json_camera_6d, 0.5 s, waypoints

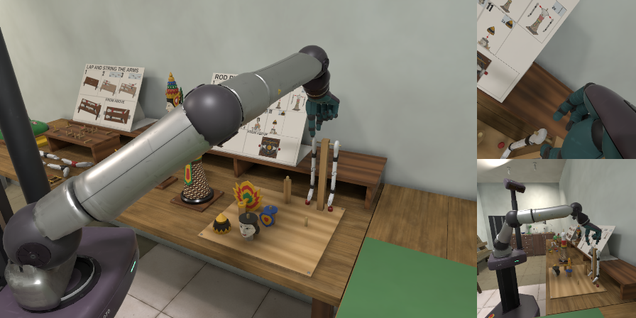R 223 -86 953, 5 90 43, 50 -39 77, 22, tips 15 21 124, 16 73 125, 6 43 74, -10 40 66, -22 39 59. Base. Camera 592, -4 -91 -42
{"arm": {"position": [0.223, -0.086, 0.953], "rotation": [-0.862, -0.182, 0.473, 0.505, -0.394, 0.768], "gripper": 0.022, "thumb": [0.015, 0.021, 0.124], "index": [0.016, 0.073, 0.125], "middle": [0.006, 0.043, 0.074], "ring": [-0.010, 0.040, 0.066], "little": [-0.022, 0.039, 0.059]}, "base": [0.000, 0.000, 0.000]}

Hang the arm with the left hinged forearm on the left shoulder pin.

{"arm": {"position": [0.225, -0.055, 0.968], "rotation": [-0.862, -0.182, 0.474, 0.505, -0.393, 0.768], "gripper": 0.022, "thumb": [0.015, 0.021, 0.124], "index": [0.016, 0.073, 0.125], "middle": [0.006, 0.043, 0.074], "ring": [-0.010, 0.040, 0.066], "little": [-0.021, 0.039, 0.059]}, "base": [0.000, 0.000, 0.000]}
